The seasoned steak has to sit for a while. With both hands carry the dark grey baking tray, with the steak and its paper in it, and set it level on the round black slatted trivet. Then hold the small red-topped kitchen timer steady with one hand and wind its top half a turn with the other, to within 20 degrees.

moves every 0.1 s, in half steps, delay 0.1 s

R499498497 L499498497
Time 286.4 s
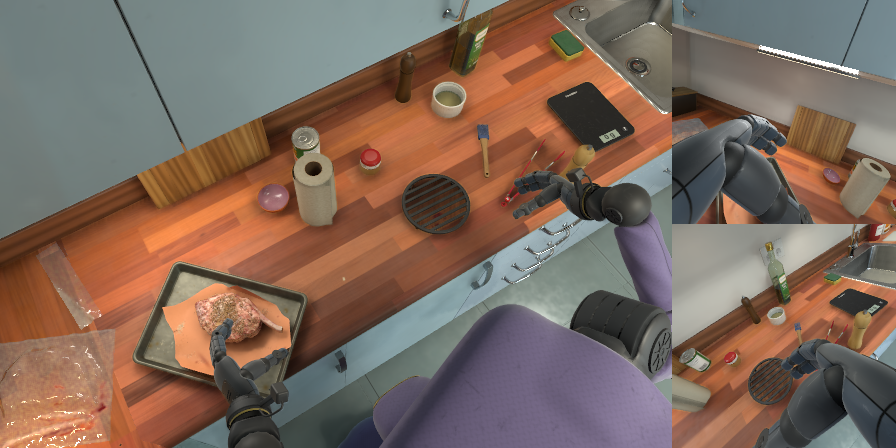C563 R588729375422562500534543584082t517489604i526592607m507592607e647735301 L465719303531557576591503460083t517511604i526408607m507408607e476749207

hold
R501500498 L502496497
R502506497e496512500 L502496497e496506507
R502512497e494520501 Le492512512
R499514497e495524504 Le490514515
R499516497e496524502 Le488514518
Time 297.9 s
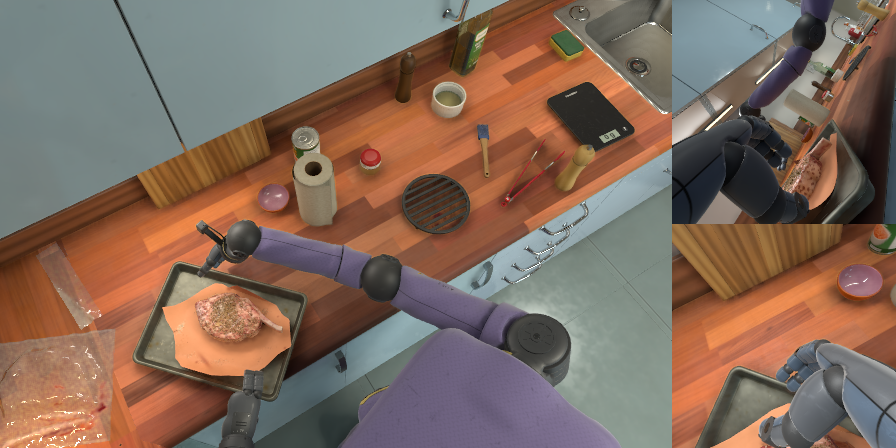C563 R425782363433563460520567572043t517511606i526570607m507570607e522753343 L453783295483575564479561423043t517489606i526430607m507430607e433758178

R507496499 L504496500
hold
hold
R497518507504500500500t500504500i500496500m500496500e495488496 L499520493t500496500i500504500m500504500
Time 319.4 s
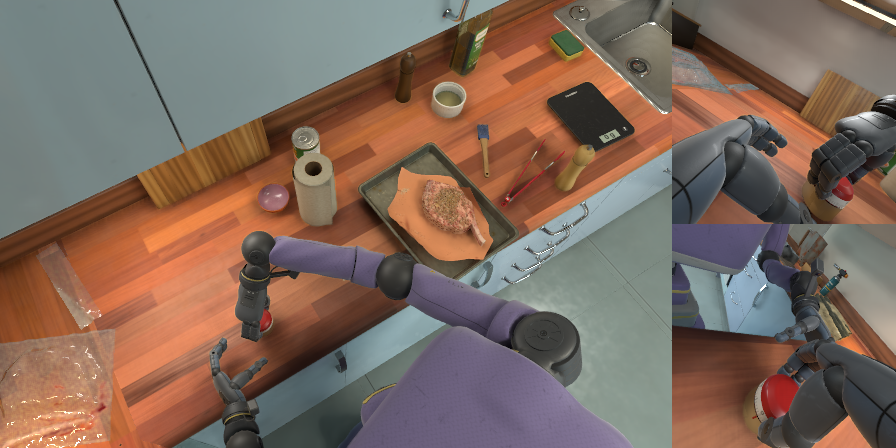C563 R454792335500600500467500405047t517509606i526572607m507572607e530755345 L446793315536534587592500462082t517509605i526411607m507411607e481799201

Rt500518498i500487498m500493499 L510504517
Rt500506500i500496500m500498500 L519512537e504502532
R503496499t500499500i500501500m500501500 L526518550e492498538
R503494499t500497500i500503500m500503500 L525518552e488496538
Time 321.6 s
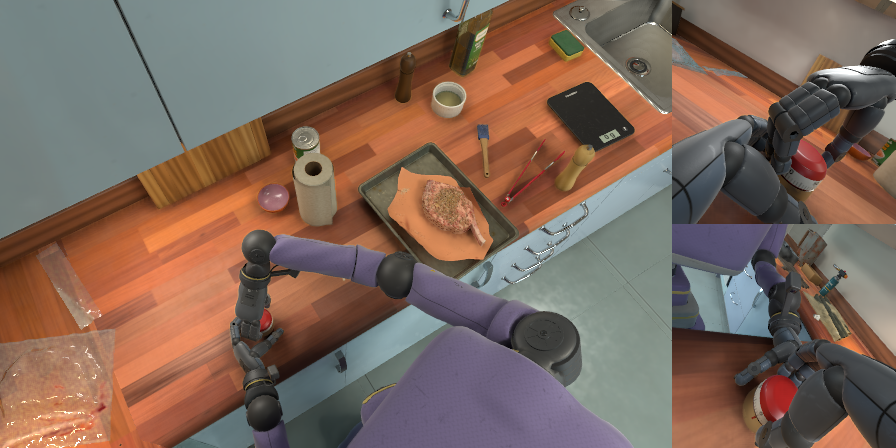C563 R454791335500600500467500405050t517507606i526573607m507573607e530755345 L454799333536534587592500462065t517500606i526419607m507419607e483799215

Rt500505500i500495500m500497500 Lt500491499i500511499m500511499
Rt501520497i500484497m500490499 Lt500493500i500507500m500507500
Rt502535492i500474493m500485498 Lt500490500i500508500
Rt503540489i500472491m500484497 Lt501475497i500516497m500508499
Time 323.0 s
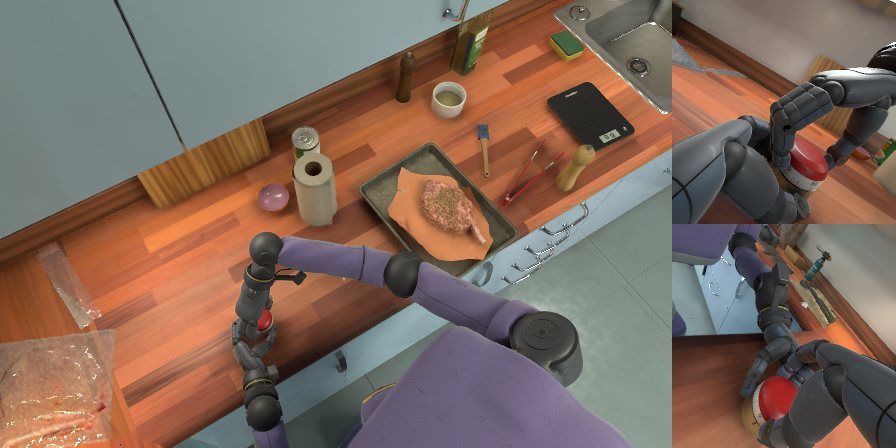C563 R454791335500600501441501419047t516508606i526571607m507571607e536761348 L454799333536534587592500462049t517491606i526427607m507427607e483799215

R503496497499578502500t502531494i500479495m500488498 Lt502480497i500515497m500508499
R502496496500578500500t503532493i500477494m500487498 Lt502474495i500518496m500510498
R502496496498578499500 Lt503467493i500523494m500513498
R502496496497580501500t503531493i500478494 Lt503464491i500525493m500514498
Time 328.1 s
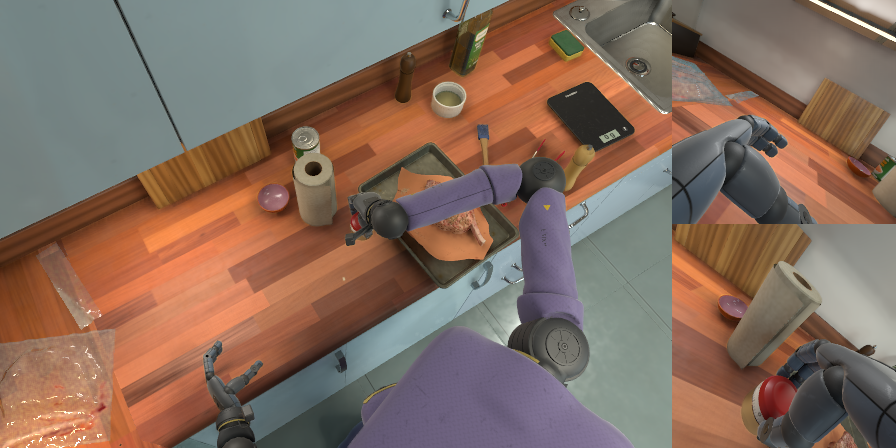C563 R514771392500600500466500594047t517509606i526571607m507571607e598718377 L446783311536534587592500462079t517507605i526412607m507412607e473796196

R529472595500472500500e545498491
R526472596502470501500e536496492
R522474596502470501500e515498496
R521478598502470501500
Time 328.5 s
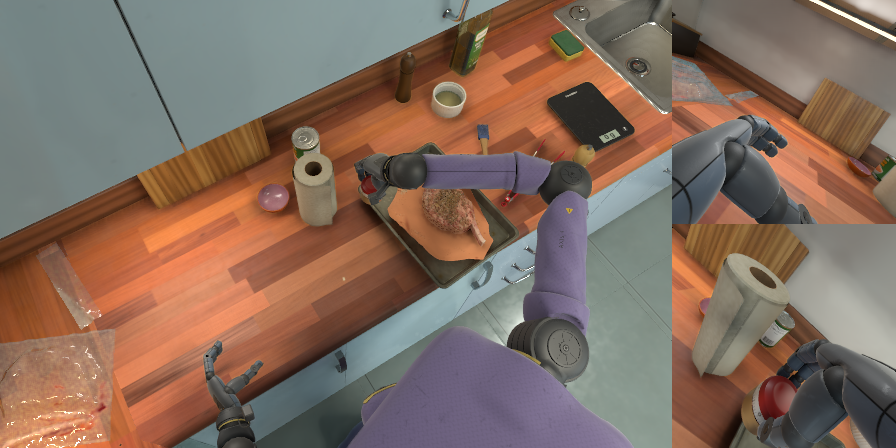C563 R520766413500600500446500584047t517509606i526571607m507571607e606718375 L446783311536534587593500462079t517507605i526412607m507412607e473796197

R521482598503470499500
R516490600503470499500
R506502596501470498500
R490534574501470498500
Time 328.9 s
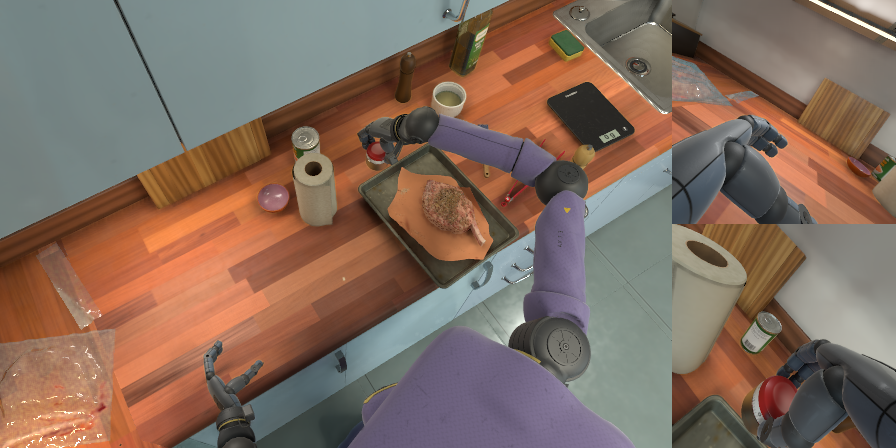C563 R523764434500600499429501570047t517509606i526571607m507571607e601719376 L446783311536534587592500462079t517507605i526412607m507412607e473796196

R479564550502472501500
R481578529502480501500t499524496
R491576516503490499500
R497564507503496499500e469528502
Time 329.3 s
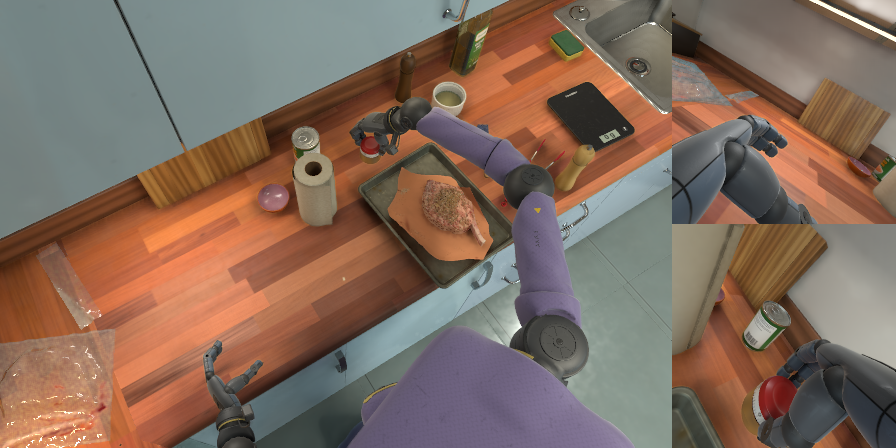C563 R519780443500600500419500559047t517509606i526571607m507571607e590727378 L446783311536534587592500462079t517507605i526412607m507412607e473796196

R500552504e476522500
R501536503
R502526501
R503514499
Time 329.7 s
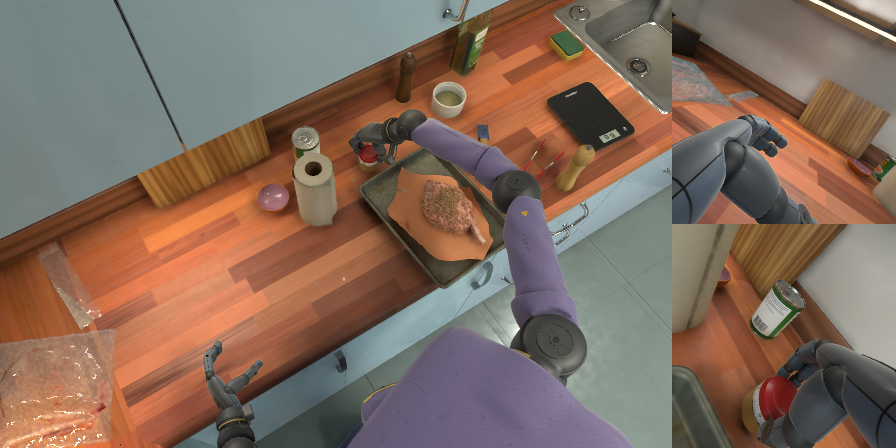C563 R519790444500600500419500559047t516509606i526571607m507571607e586730378 L446783311536534587593500462079t517507605i526412607m507412607e473797196

R501508498
hold
hold
hold
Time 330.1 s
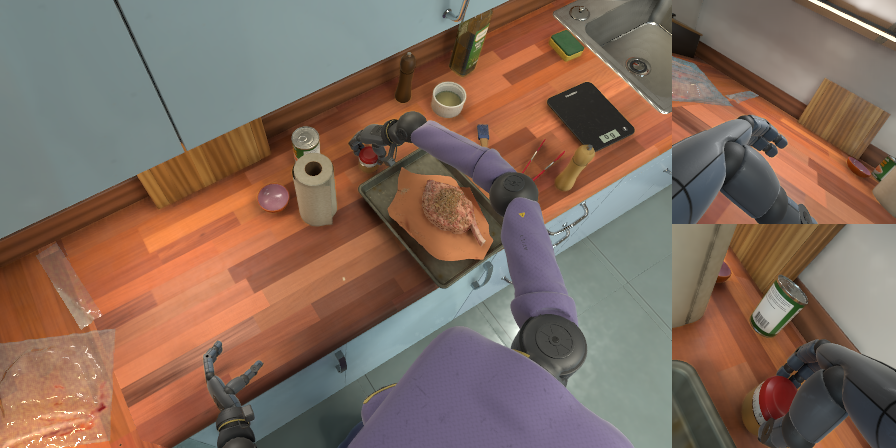C563 R519791444500600500419500559047t516508606i526571607m507571607e586731378 L446783311536534587592500462079t517507605i526412607m507412607e473796196

Rt500513499i500491498m500495499
R502498494t500501500i500501500m500501500
Rt500498500i500502500m500502500
R502494496t500496500i500504500m500504500
R502480496t500490500i500510500m500510500
R500460496t500487500i500512500m500515500
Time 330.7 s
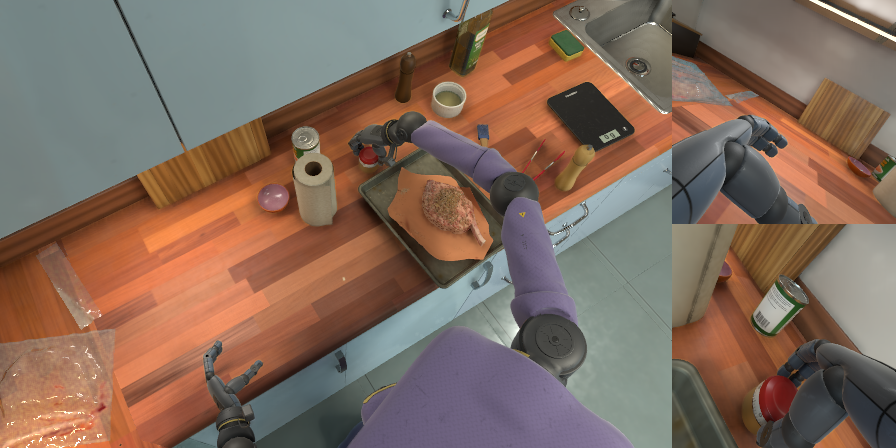C563 R519790444500600500419500559058t516503606i526577607m507577607e586731378 L446783311536534587592500462079t517507605i526412607m507412607e473797196

R504440486t501491500m500509500
R505430474500504500500t501497500
R508426456499514502500
R508430440499522502500t500501500
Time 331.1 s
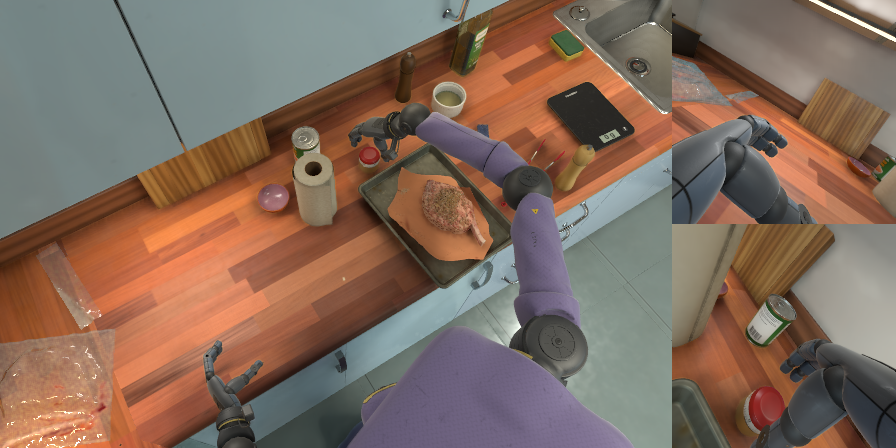C563 R520777439500600500422500562075t517494606i526586607m507586607e594724378 L446783311536534587592500462079t517507605i526412607m507412607e473796196

R512438438500524500500e552464490
R509446443500522500500e536468492
R507458453498518499500e525482493
R506468466498514499500
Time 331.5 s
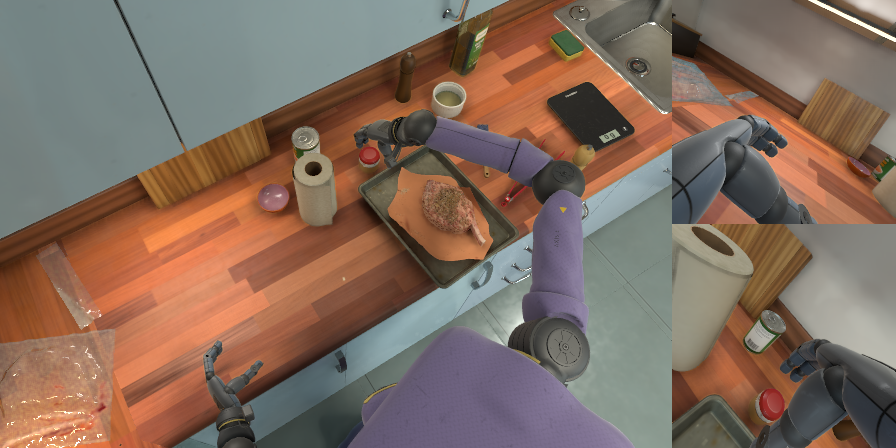C563 R522766428500600501433500574075t517495606i526586607m507586607e604718376 L446784311536534587592500462079t517507605i526412607m507412607e473797196

R504480480500508500500
hold
R500496496
hold
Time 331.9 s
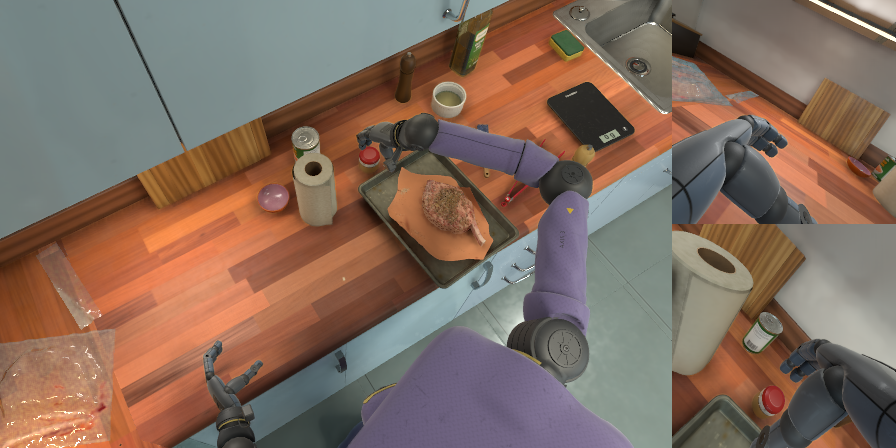C563 R522763426500600501436500576075t517495606i526586607m507586607e606717375 L446783311536534587592500462079t517507605i526412607m507412607e473797197

hold
hold
hold
R498496495
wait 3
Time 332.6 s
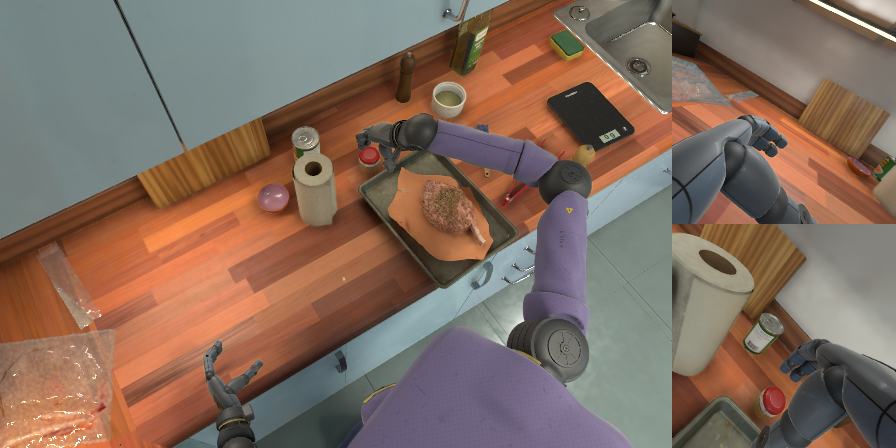C563 R522763425500600500435500576075t517495606i526586607m507586607e605717375 L446783311536534587592500462079t517507605i526412607m507412607e473797197

hold
hold
hold
hold
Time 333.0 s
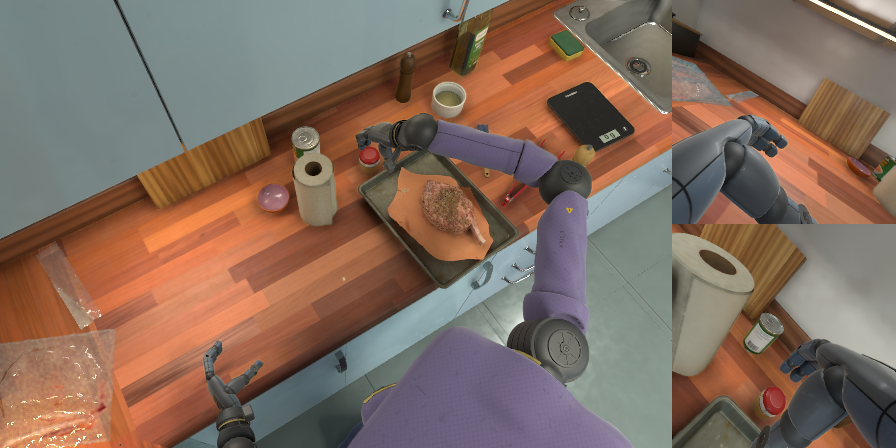C563 R522763425500600500435500576075t517495606i526586607m507586607e605717375 L446783311536534587592500462079t517507605i526412607m507412607e473797197

hold
hold
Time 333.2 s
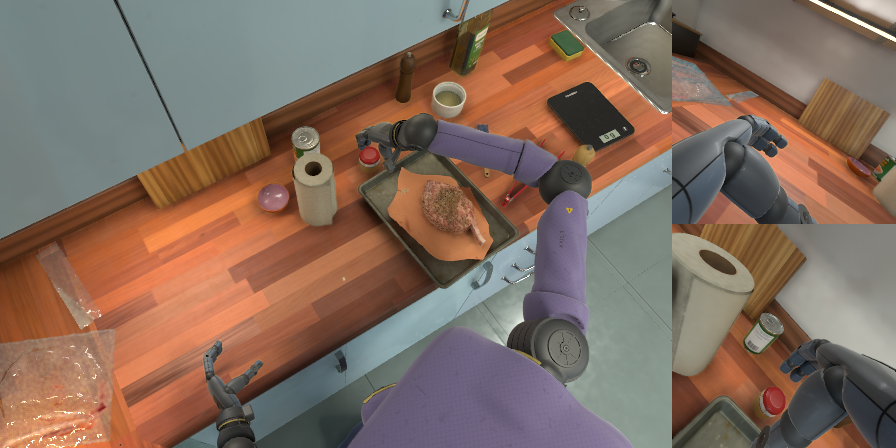C563 R522763425500600500435500576075t517495606i526586607m507586607e605717375 L446783311536534587592500462079t517507605i526412607m507412607e473797197

hold
hold
hold
hold
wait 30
done
